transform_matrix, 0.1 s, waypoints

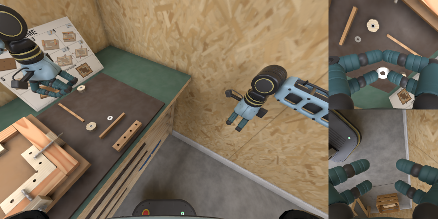R 427 -294 57, 0 0 -100, 71 -71 0, 33, tips 19 -25 110, 19 24 110, -19 25 110, -19 -25 110. L 451 344 197, 0 0 -100, 0 100 0, 0, tips 19 6 109, 19 -7 109, -19 -15 110, -19 14 110. Base. Head 0 52. Camera 129 -1 528, 61 0 -79, 0 -100 0
right matrix: 0.705 0.709 -0.001 0.427 0.709 -0.705 -0.002 -0.294 -0.002 0.001 -1.000 0.057; gripper: 0.033; thumb: 0.019 -0.025 0.110; index: 0.019 0.024 0.110; middle: -0.019 0.025 0.110; ring: -0.019 -0.025 0.110
left matrix: -1.000 -0.004 -0.003 0.451 -0.004 1.000 0.000 0.344 0.003 0.000 -1.000 0.197; gripper: 0.000; thumb: 0.019 0.006 0.109; index: 0.019 -0.007 0.109; middle: -0.019 -0.015 0.110; ring: -0.019 0.014 0.110
base: 0.000 0.000 0.000
head: -0.001 0.907

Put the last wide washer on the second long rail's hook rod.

right matrix: 0.705 0.709 0.000 0.426 0.709 -0.705 -0.004 -0.293 -0.003 0.002 -1.000 0.057; thumb: 0.019 -0.025 0.109; middle: -0.019 0.024 0.110
left matrix: -1.000 -0.005 0.001 0.451 -0.005 1.000 0.002 0.344 -0.001 0.002 -1.000 0.197; thumb: 0.019 0.004 0.108; index: 0.019 -0.006 0.108; middle: -0.019 -0.011 0.108; ring: -0.019 0.010 0.108
base: 0.002 0.005 0.077
head: 0.013 0.910
